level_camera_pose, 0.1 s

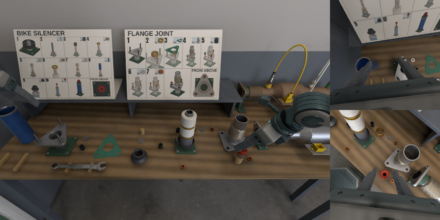R 298 488 389, -23 91 33, 82 0 57, 58. L -553 381 500, 0 91 41, 100 -1 1, 92. Base. Head 0 40. Camera 595, 0 64 77, 100 0 0
R574622347477591533582500557058 L362595375500591541600499501092 B500500500 E500500

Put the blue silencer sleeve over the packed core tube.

L345597376497591540600500507092
